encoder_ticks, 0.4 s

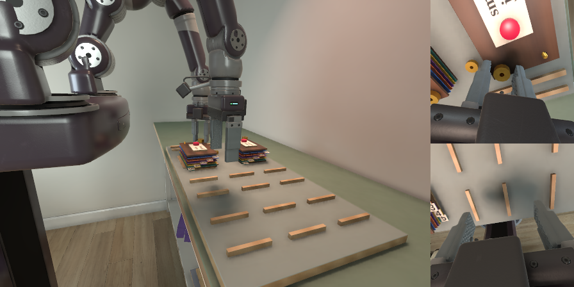R joints -16 7 39 109 0 24 16, 354 -106 128, 1 0 -100, 0 -100 0, 86. L joints 0 19 37 105 0 19 -124, 384 187 83, 0 0 -100, -83 56 0, 33. Torso joints 716. Base. Camera 185 -514 261, 33 91 -26, 94 -34 3
1869,2124,2494,3291,2050,2325,2227,86,2044,2260,2465,3248,2051,2267,637,33,716,0,0,2048

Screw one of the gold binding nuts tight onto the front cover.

1869,2124,2494,3291,2050,2325,2227,86,2045,2261,2464,3248,2056,2267,1201,33,716,0,0,2048
